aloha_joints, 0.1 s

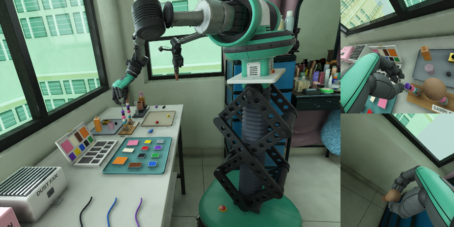R joints 96 35 -104 86 57 -92 114, 576 -223 207, 0 -2 -100, 50 -86 2, 26, tips 15 25 124, 24 66 125, 7 66 125, -10 43 56, -22 42 51. L joints 103 61 -121 105 -130 82 -54, 504 372 161, 10 1 -100, -35 -94 -4, 7, tips 14 -35 125, 25 -57 127, 6 -57 125, -10 -41 60, -21 -40 55. Torso joints 301. Base. Camera -242 971 414, 57 -75 -34, -81 -58 -8
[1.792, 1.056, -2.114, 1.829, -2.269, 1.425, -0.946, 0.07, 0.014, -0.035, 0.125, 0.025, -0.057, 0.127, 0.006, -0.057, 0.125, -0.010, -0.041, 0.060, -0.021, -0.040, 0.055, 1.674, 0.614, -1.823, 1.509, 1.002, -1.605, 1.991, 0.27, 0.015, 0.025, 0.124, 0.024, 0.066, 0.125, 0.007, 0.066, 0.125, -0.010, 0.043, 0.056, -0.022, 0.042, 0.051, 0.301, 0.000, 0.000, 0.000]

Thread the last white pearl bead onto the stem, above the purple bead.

[1.785, 1.053, -2.116, 1.824, -2.273, 1.419, -0.941, 0.00, 0.016, -0.041, 0.123, 0.023, -0.052, 0.125, 0.006, -0.056, 0.124, -0.011, -0.041, 0.059, -0.021, -0.040, 0.055, 1.674, 0.614, -1.823, 1.510, 1.002, -1.605, 1.991, 0.12, 0.016, 0.036, 0.122, 0.023, 0.062, 0.124, 0.006, 0.061, 0.123, -0.010, 0.043, 0.055, -0.021, 0.042, 0.051, 0.301, 0.000, 0.000, 0.000]
